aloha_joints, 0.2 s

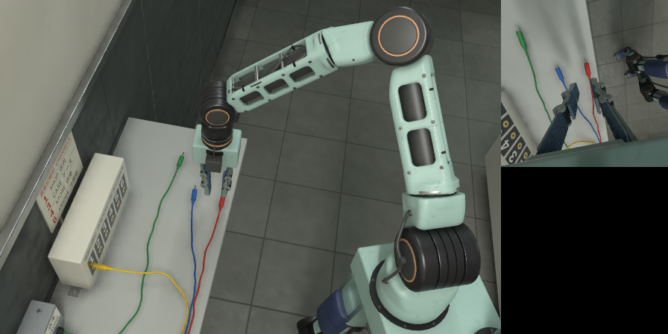R joints -90 -47 -123 109 -50 53 99, 342 -350 90, 0 0 -100, -95 30 0, 26. Torso joints 436. Base. Camera 455 337 1123, -16 -57 -81, -98 19 6
[-1.563, -0.827, -2.151, 1.895, -0.877, 0.931, 1.725, 0.19, 0.436, 0.000, 0.000, 0.000]

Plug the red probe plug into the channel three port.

[-1.538, -0.827, -2.169, 1.907, -0.882, 0.909, 1.743, 0.19, 0.436, 0.000, 0.000, 0.000]
